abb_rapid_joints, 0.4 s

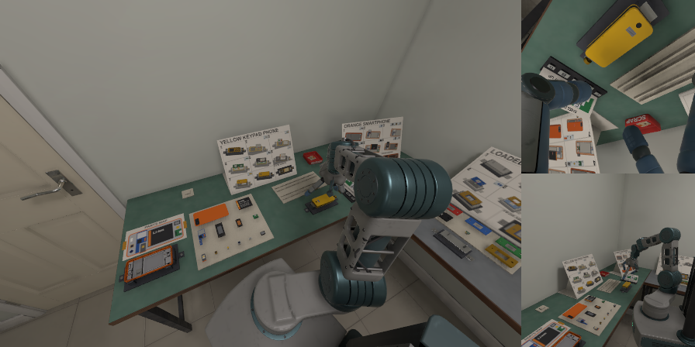R joints 122 -79 4 120 15 29 -38, 226 -487 996, 16 -46 -87, 94 -20 28, 55, tips 0 -37 157, 123 0 139, 0 37 158, -124 0 139. Torso joints 580. Base. Camera 3 110 1557, 56 -47 -68, -64 -77 0
MoveAbsJ [121.8,-78.8,3.8,119.7,15.5,29.4,-38.0], vmax, fine, tool0;
g_MoveTo 54.8;
Set_thumb [0.0,-36.7,157.4];
Set_index [123.4,0.0,138.8];
Set_middle [0.0,37.1,157.8];
Set_ring [-123.5,0.0,138.6];
Set_torso [579.9];
Set_base [0.0,0.0,0.0];

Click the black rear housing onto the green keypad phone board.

MoveAbsJ [121.0,-78.1,1.5,117.9,16.2,33.3,-39.3], vmax, fine, tool0;
g_MoveTo 55.4;
Set_thumb [0.0,-37.7,157.4];
Set_index [123.8,0.0,138.3];
Set_middle [0.0,37.0,157.8];
Set_ring [-123.7,0.0,138.1];
